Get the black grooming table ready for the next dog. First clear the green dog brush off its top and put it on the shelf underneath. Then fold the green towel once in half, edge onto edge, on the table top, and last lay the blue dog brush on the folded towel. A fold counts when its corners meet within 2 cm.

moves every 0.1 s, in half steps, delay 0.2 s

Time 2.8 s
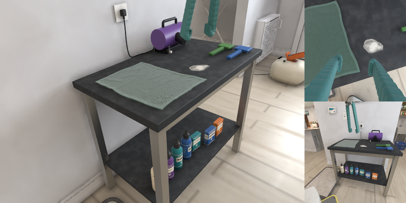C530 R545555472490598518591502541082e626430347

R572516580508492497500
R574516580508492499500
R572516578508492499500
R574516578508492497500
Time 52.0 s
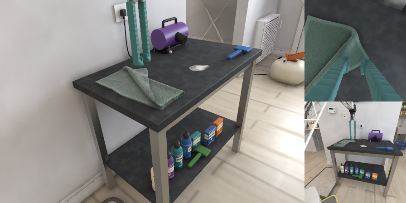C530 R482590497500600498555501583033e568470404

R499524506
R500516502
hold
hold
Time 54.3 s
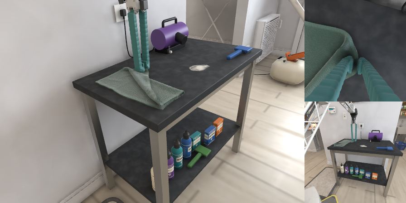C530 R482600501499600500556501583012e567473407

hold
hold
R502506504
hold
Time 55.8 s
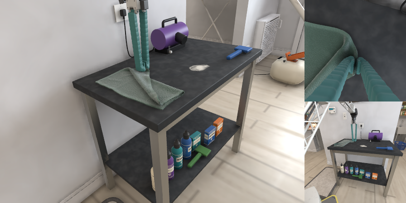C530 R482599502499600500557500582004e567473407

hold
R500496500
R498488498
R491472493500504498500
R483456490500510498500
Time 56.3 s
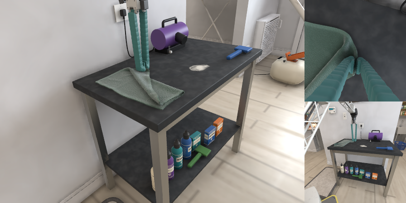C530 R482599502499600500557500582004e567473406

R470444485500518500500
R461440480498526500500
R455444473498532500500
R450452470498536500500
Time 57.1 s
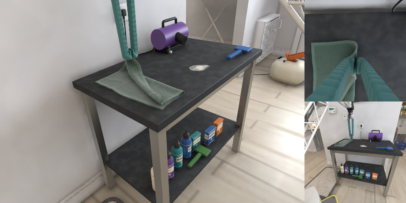C530 R468580494501600500580499560003e559476403

R444506468498536502500
R446514470500536502500
R448524470500534502500
R450532472500530502500
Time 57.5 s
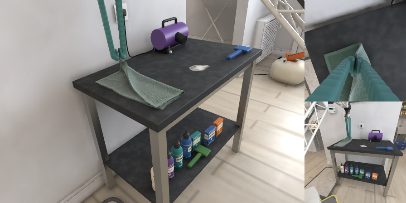C530 R456578487501600500593499537003e551481402

R455540475498526502500
R459544477498522502500
R465546480500516502500
R472544483500512502500
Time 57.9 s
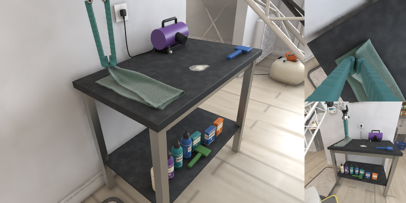C530 R445585481501600500599499515003e544485400

R480536488500508502500
R485528492500504500500
R491518493
R494512497
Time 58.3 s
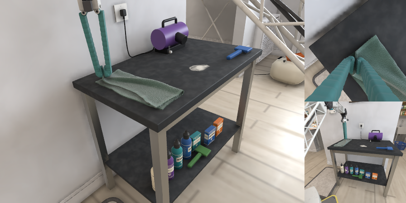C530 R439594477500600500600500505003e541488399

hold
R500502500
hold
hold
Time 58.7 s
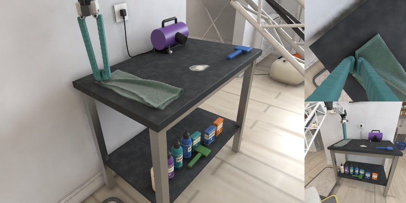C530 R437597476501600500600499505003e539489399

R500498500500500500530
hold
hold
hold
hold
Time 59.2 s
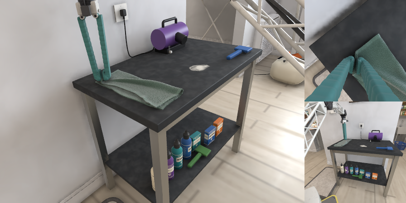C530 R437597476501600500600499505008e539489399

hold
hold
hold
hold
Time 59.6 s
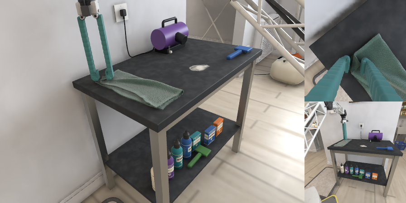C530 R437597476501600500600499505034e539489399

hold
R500490500
R500480500500500500475
R502472498
R500472496500500502500
R494484497
R485504496
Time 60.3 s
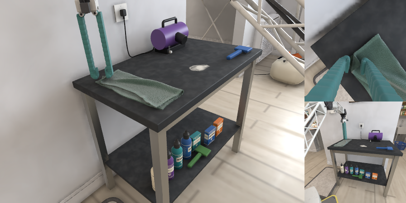C530 R437594476501600500600499505033e539489398

R481524496
R482528498
R484526500
R486520500
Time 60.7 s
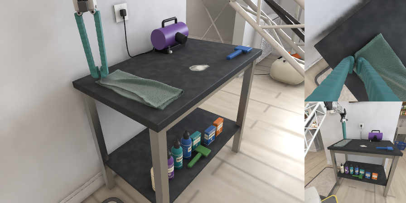C530 R435594475500600500600500505007e538490398

R490512499
R494508501
hold
hold
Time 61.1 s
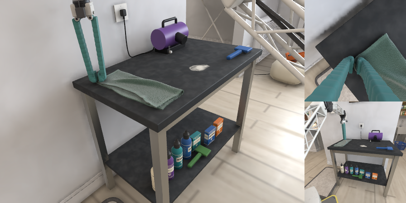C530 R432599475500600500600500505007e535493399

hold
hold
R498504500
R498506500
hold
R498506500
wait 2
R500494500
R500486498
R505472493500496502500
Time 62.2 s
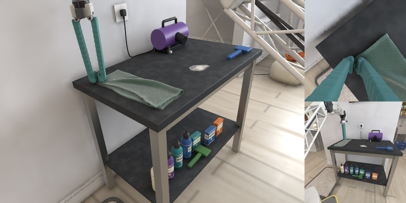C530 R431599475500600500600500505008e535493399

R515462488500490502500
R531462476500480500500
R546474464500470500500
R555482457500466500500
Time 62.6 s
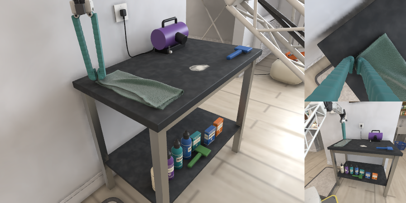C530 R433594474499600500600501508007e537490397

R559480455500464500500
R559484453498462498500
R561484453498462498500
R561484455500462498500
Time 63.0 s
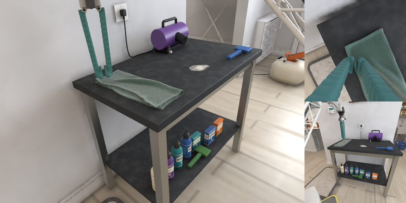C530 R442590467499600501596501528007e548475389

R559482455500462500500
R559484453498462498500
R559486453498464498500
R559492453500464498500
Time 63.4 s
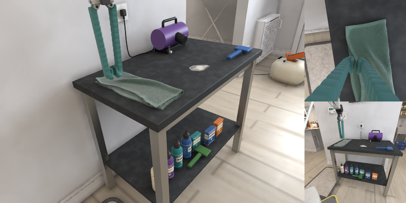C530 R456586456499600501582501557007e561462380

R559496455500462498500
R559502455498462498500
R559508455498462498500
R559508453500462498500
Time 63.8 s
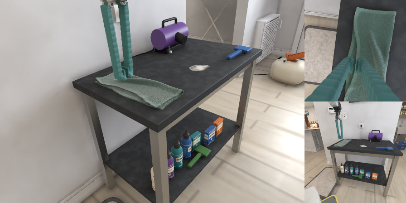C530 R469585446498600501563500577007e572452371

R559510453500464498500
R559510453500464498500
R559510455498462498500
R559508453498462498500
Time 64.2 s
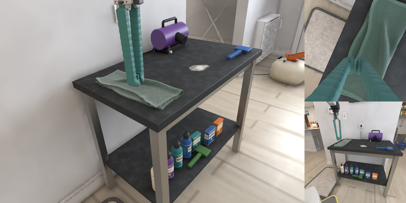C530 R481587436498600501539500592007e583445363

R559510455500464498500
R555510455500466498500
R547514458498468498500
R534520464498478498500
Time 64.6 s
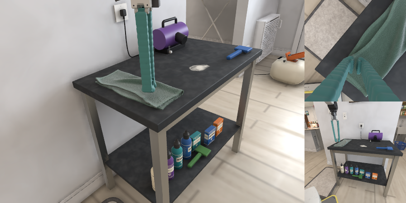C530 R492589428498600500516500599007e594439355

R519526470500488498500
R509530475
R503530477
R502526482
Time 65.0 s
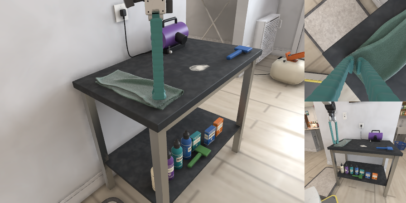C530 R501593418499600500496500600007e599436350

R500522484
R501514490
R501510492
hold
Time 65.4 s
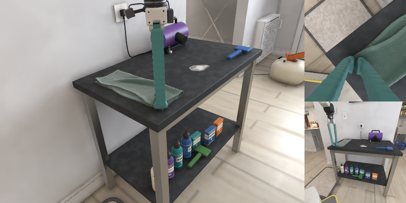C530 R502599415499600500495500600008e598436350

hold
R502508496
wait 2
R502502496
R502492496496500498540
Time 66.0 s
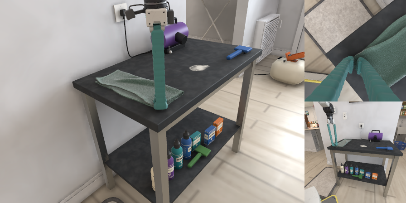C530 R502599414499600501495499600008e599436349

R504478502496500498540
R509466511498498500540
R523458525500496500540
R537458544500494500540
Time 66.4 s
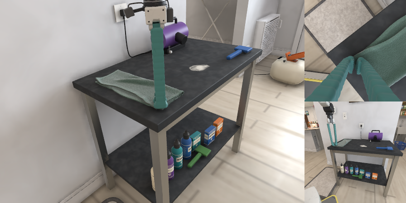C530 R502597414500600500495500600007e599436349

R556466562500490500534
R565472573500488500500
R570474578500488498500
R572476578500488496500
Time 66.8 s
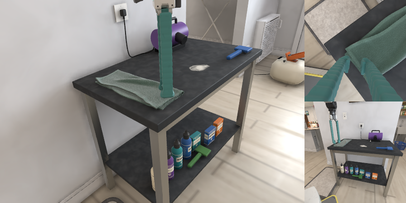C530 R510589423499600499490501600038e605435350

R572478578502488496500
R572478580502486496500
R572480582504486498500
R572486580504488498500
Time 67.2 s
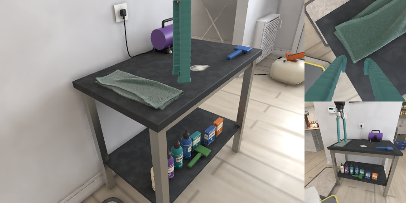C530 R523584437499600497482502598055e610435355

R572490580504488498500
R572494584502486496500
R574496584502486496500
R574496582504488498500
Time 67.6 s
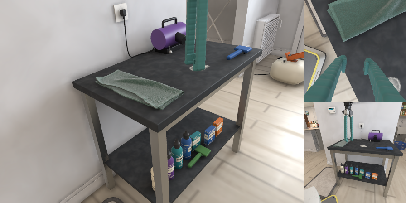C530 R540580457499600497472502596055e614435361

R574496582504488498500
R574496584504486498500
R574498584504486496500
R574494582504486496500
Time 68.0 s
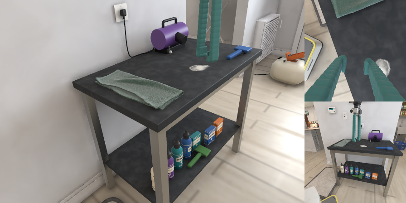C530 R556579474499600497463502593055e617437370

R572496582504488498500
R574496582504488498500
R574496582502486498500
R574498582502486498500
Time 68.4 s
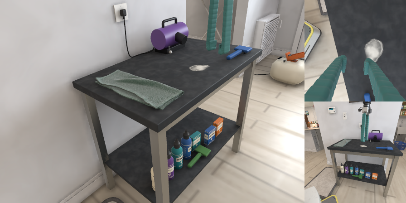C530 R571578492499600497454502589055e620440380

R574496582504486498500
R574496582504488498500
R574496582504488498500
R572498582502486498500
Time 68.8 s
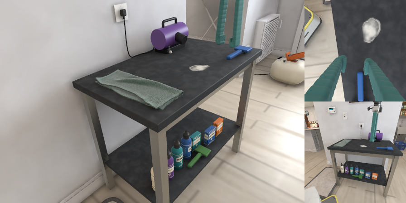C530 R587577510499600497445502583055e624445392

R565496573502488498500
R558498566502490498500
R542496545504492498500
R526498529
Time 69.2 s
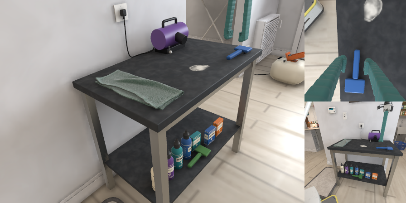C530 R602576527499600497437502578055e628451405

R512498513
R504500504502500498500
hold
hold
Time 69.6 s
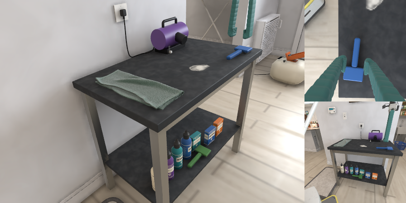C530 R608576534500600498434501575055e630454411

R491500493500502500500
R478500484500506500500
R460496468500512500500
R444494454500516500500
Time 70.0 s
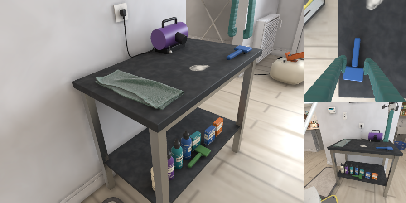C530 R608576534500600498435501576055e630454410

R429494442500522500500
R420492435500524500500
R413492432500524500500
R413492432500526502500
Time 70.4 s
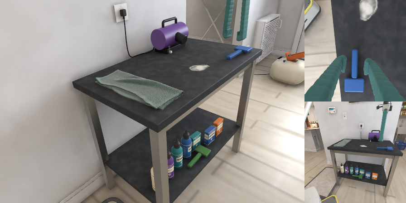C530 R597575525501600499444501583055e626450402

R415494431498526502500
R417492431498526502500
R415494431498526502500
R415492431498526502500
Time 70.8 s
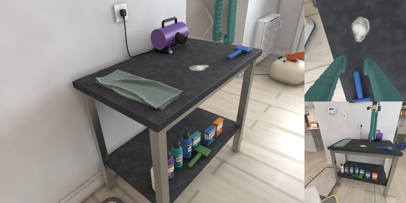C530 R578574510501600500461501592055e620445391

R415494431498524502500
R416494433498524502500
R415494431498526504500
R417494431498526504500
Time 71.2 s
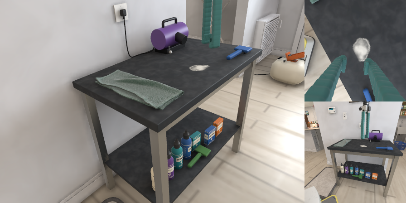C530 R563573497502600500477500597055e615442382

R417492431498526502500
R415494431498526502500
R415494431498524504500
R415492431496524504500
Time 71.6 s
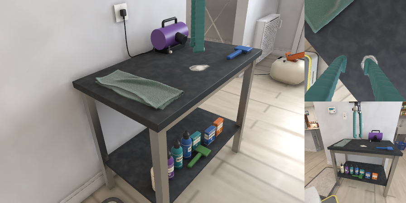C530 R542571481502600501498499600055e610440374

R415492431496526502500
R415494431498526502500
R415494431498524504500
R416494433498524504500
